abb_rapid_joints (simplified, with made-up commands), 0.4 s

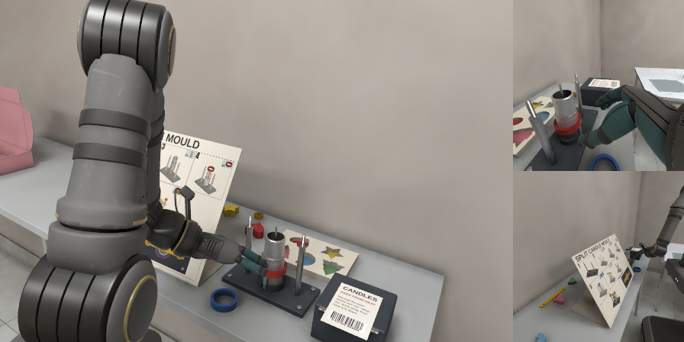R joints -3 19 19 142 99 -69 35, 384 -71 900, 66 -34 -67, -38 -92 10, 60, tips 13 5 105, 18 77 106, 4 78 105. Torso joints 526. Base. Camera -195 -219 1313, 91 22 -36, 26 -96 7
MoveAbsJ [-3.1,18.6,18.6,142.3,98.8,-69.1,35.3], v10, fine, tool0;
g_MoveTo 60.2;
Set_thumb [12.9,4.8,105.3];
Set_index [17.9,77.1,106.2];
Set_middle [3.5,78.2,105.2];
Set_torso [526.0];
Set_base [0.0,0.0,0.0];

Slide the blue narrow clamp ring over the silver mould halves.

MoveAbsJ [-8.6,26.1,25.3,132.9,123.5,-76.3,34.1], v200, fine, tool0;
g_MoveTo 66.4;
Set_thumb [12.9,-0.2,104.3];
Set_index [17.9,79.1,105.2];
Set_middle [3.5,79.1,105.3];
